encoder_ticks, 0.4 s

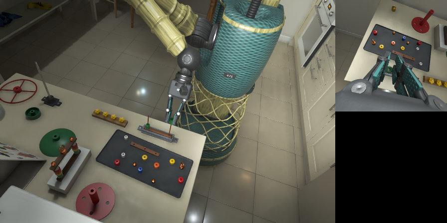R joints 149 47 40 135 78 56 86, 638 -196 153, 58 -1 -82, -2 -100 -1, 16. Torso joints 451. Base. Camera 1188 -121 818, -65 -11 -75, -29 95 11
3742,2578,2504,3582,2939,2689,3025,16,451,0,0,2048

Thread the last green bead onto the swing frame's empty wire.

3741,2577,2501,3587,2937,2691,3028,0,451,0,0,2048
